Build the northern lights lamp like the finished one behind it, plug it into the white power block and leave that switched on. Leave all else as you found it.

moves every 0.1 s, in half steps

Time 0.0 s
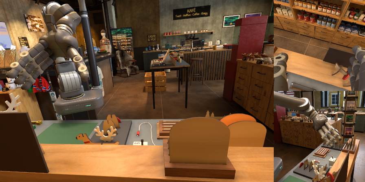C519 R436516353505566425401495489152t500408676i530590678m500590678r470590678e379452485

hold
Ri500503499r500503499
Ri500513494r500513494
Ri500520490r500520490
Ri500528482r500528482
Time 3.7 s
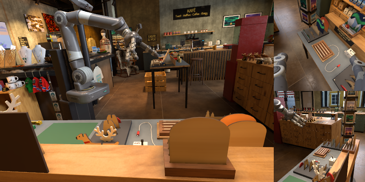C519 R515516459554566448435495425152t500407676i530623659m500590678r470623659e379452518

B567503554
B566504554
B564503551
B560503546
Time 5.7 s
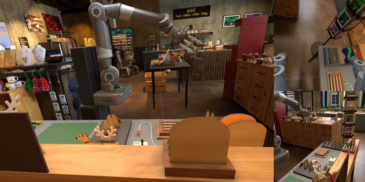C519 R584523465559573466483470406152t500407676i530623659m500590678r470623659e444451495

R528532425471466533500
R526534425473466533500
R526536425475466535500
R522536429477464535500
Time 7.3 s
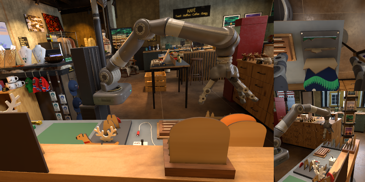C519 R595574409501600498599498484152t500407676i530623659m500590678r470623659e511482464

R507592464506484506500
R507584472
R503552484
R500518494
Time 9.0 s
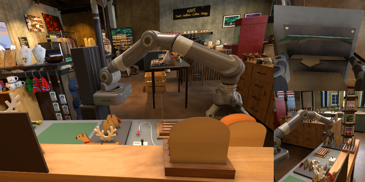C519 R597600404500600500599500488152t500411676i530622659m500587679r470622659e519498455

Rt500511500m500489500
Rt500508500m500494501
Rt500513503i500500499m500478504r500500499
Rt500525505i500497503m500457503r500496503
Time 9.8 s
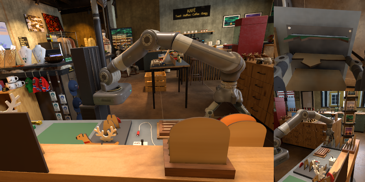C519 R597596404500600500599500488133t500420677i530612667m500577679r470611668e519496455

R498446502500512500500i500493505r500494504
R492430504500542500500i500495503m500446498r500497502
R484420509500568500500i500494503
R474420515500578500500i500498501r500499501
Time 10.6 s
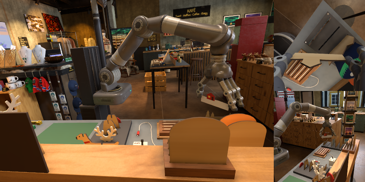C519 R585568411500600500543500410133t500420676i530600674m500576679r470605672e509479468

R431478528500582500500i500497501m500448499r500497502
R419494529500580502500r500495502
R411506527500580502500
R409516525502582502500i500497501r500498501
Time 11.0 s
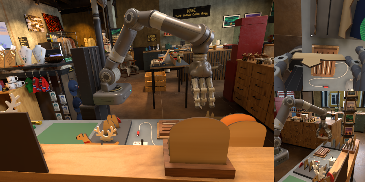C519 R566567417501600499481500402133t500420677i530597675m500576679r470600674e498467479

R413524523502582502500t500535503r500496502
R423532518500582502500
R434538514500582502500
R446544508500582500500
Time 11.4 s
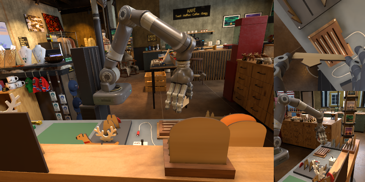C519 R550575421500600500427500432133t500420677i530595676m500576679r470597676e490461485

R456550501500580500500
R466552499500580502500r500498500
R474548499500582502500
R482542499500582500500
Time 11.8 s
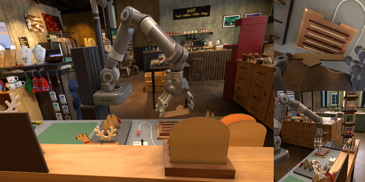C519 R543586421500600500401500489133t500420677i530595676m500576679r470595676e493463488

R488536498498568500500
R492536498498536500500
R498530500
R500514500
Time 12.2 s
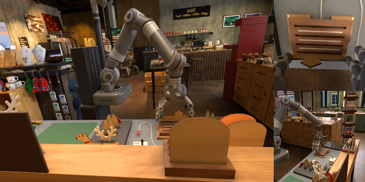C519 R542593421500600500401500513133t500420677i530595676m500576679r470595676e498466489

hold
R500500500
hold
R500502500
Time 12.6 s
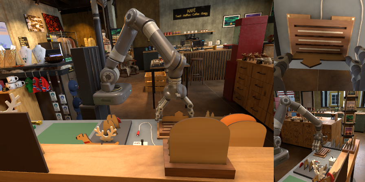C519 R542593421500600499401500513133t500420677i530595676m500576679r470595676e499466489

R500504500
R500506500502498502500
R500506500
R500506500500500500500
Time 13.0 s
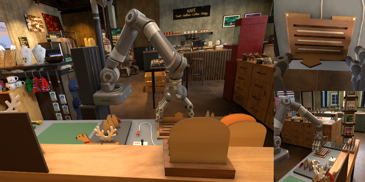C519 R542594421499600500401499512133t500420677i530595676m500576679r470595676e500466488

R498508500
R500512500
R500516500
R500516500
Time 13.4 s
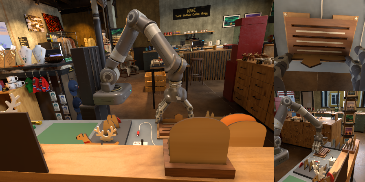C519 R542597421500600500401500512133t500420677i530595676m500576679r470595676e501467488

hold
hold
R498500500
hold
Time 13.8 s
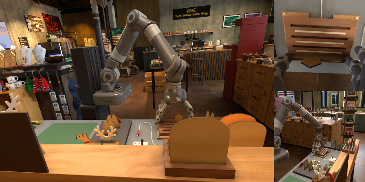C519 R542598421500600500401500512133t500420677i530595676m500576679r470595676e501468487

Rt500521503m500468502
Rt500504501m500495501
Rt500499500m500501500
Rt500497500m500502500
Rt500496501m500502501
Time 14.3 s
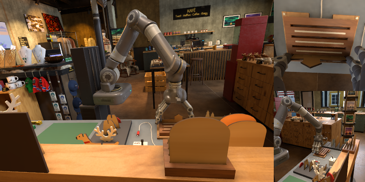C519 R542598421500600500401500512139t500417676i530595676m500579679r470595676e501468487

Rt500494501i500505497m500506501r500505498
Rt500491500i500516492m500510500r500515492
Ri500517491r500517491
Ri500520487m500505499r500516490
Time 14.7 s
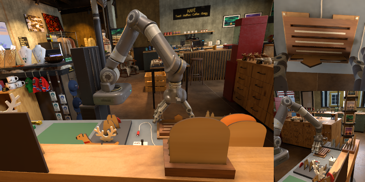C519 R542598421500600500401500512152t500408676i530609669m500589679r470609669e501468487

Ri500515489r500514490
R500492500i500512491r500512491
R500472500i500507494
R512456498492500502500i500503497r500506495
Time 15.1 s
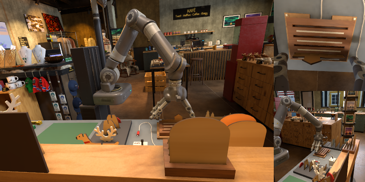C519 R542594420500600499401500512152t500408676i530623659m500590679r470622659e500467488

R536450495476500505500i500501499
R564454494460502505500i500505496
R586464493452502506500i500505496
R598476493450500506500
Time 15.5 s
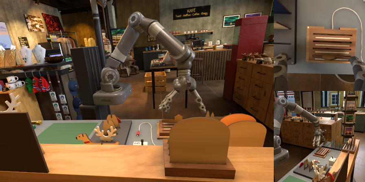C519 R556585418495595471401499513152t500408676i530625657m500590679r470624657e503468502

R606488493450500506500
R608496499452500506500
R606506505456500503500e573602582
R604516507464500503500e566604560
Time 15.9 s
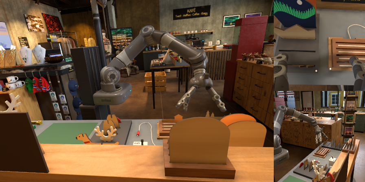C519 R579584417491581441401499514152t500408676i530623658m500590679r470624657e519487520

R600526511478500501500e559592524
R593536515e548574498
R566550514
R540558511
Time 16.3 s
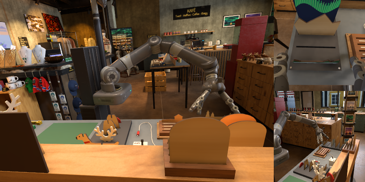C519 R597593420490577436401499515152t500408676i530623658m500590679r470624657e531505522

R518550505
R506532500
R500514500
hold
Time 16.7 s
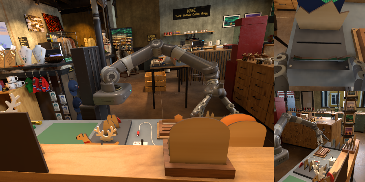C519 R598599420491577436401500514152t500408676i530623658m500590679r470624657e533510522

hold
R498500500
Rt500505499m500495499
Rt500511499m500488499
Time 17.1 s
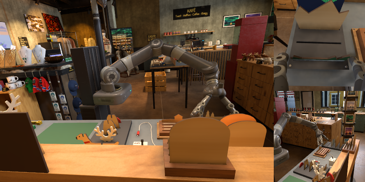C519 R598599420491577436401500514152t500411677i530623658m500587679r470624657e533510522

hold
Rt500508499m500494500
Rt500508502i500499500m500486503r500497503
Rt500520505i500496503m500465504r500495505
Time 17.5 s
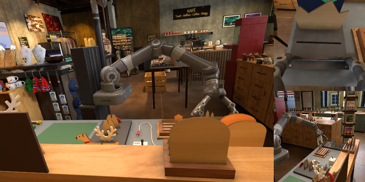C519 R598599420491577436401500514136t500419676i530621660m500578679r470623658e533510522

Rt500533505i500493506m500445501r500493506
Rt500534504i500493505r500492506
R500496498t500537503i500495504m500447498r500492506
R500486498i500495504r500492506
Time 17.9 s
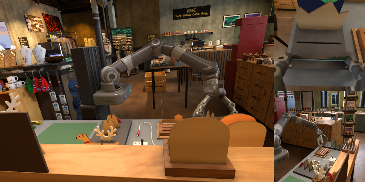C519 R598598420491577436401500514133t500419677i530613667m500576679r470614665e533509522

R500474500i500493504r500492505
R500460500t500535502i500496503r500492505
R490452498t500533503i500497502m500449499r500492505
R464444493t500532503i500495503m500450499r500492505
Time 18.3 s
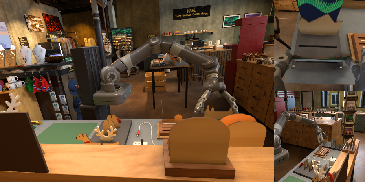C519 R597589420491577436401500514133t500420677i530608670m500576679r470605671e531505522

R438442490t500531503i500499500m500453500r500492505
R416450489t500530503m500454500r500494503
R406464487500500502500t500529503m500456500
R400476487t500530503m500454500e446440514
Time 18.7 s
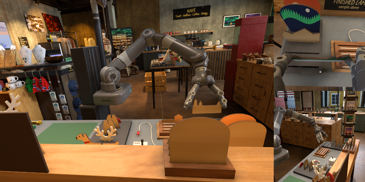C519 R578579417492577436401500513133t500419676i530601675m500576679r470598675e521491526

R396486489t500535503m500448498r500498501
R396498491m500447498r500498501
R398508491t500536503
R400518493
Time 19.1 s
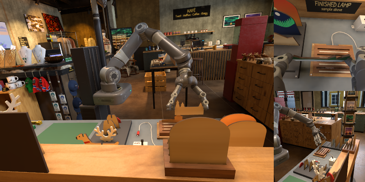C519 R555580416492577436401500513133t500420677i530601674m500576679r470596676e510481529

R410526497e477488519
R432536502e495506520
R456542503e508514514
R478540501e516518507
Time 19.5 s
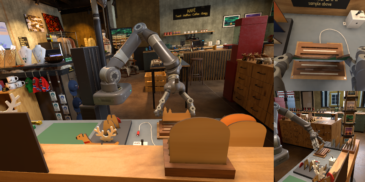C519 R541588416491577436401500513133t500420677i530601674m500576679r470596676e507480533

R494534500e520520505
R500518500500500500500e512514504
hold
hold
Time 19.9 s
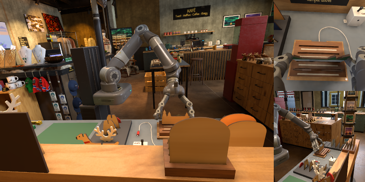C519 R541591416491576436401500513133t500420677i530601674m500576679r470596676e510483533

hold
R502504502
R500508502
R500508500
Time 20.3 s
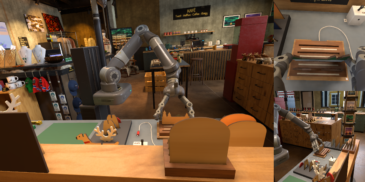C519 R541592416491577436401500513133t500420677i530601674m500576679r470596676e510484533

R500508500
R500510500
R500512500
R500514500
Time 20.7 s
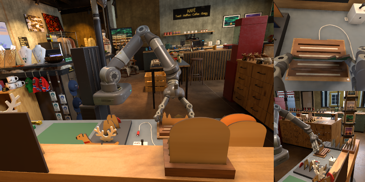C519 R541594416491577436401500513133t500420677i530601674m500576679r470596676e512485533

R500516500
R498512500
hold
hold
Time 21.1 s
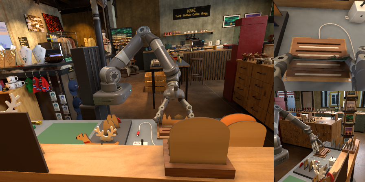C519 R541596416491577436401500513133t500420677i530601674m500576679r470596676e513486533

hold
Rt500526503i500506497m500460501r500499500
Rt500509502i500502499m500487502
Rt500499500i500499500m500501500r500501500
Rt500498500m500502500r500501500
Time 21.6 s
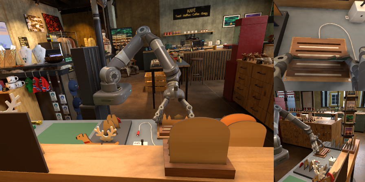C519 R541596416491577436401500513135t500419676i530603673m500577679r470595676e513486533

Rt500497500i500498501m500503500
R500500500t500496501i500497502m500503501
Rt500493501i500510494m500510500r500514492
Rt500492500i500514491m500509500r500521487
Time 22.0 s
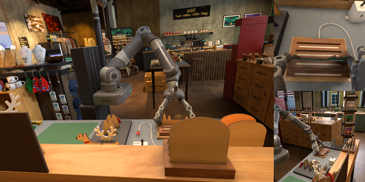C519 R541596416491577436401500513146t500413677i530602674m500583679r470598675e513486533

Ri500520486m500507499r500520487
Ri500513490r500514490
R500496500i500510492r500510492
R500478500i500505496m500501500r500507494
